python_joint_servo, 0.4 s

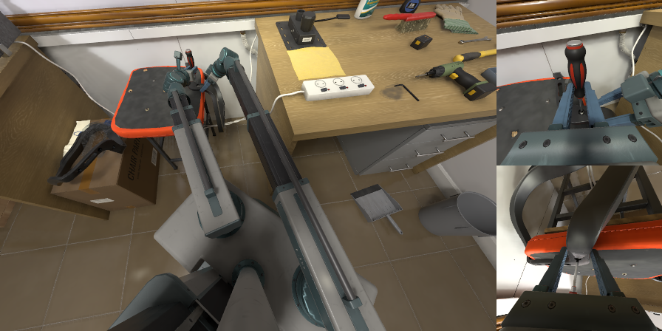R joints -55 233 239 36 -67 -64, 507 692 592, -21 63 -75, -94 -35 -4, 47. L joints 60 53 53 52 -34 123, 493 727 686, 80 49 -35, 53 -85 1, 20. Torso joints 281. Camera 11 39 1211, 36 27 -89, 59 -81 0
right.servo_j([-0.952, 0.233, 0.239, 0.624, -1.162, -1.123])
right.gripper.move(0.047)
left.servo_j([1.049, 0.053, 0.053, 0.909, -0.602, 2.149])
left.gripper.move(0.020)
torso.move(0.281)

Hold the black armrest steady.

right.servo_j([-0.952, 0.232, 0.238, 0.623, -1.149, -1.108])
right.gripper.move(0.038)
left.servo_j([1.189, 0.095, 0.096, 1.181, -1.180, 1.723])
left.gripper.move(0.000)
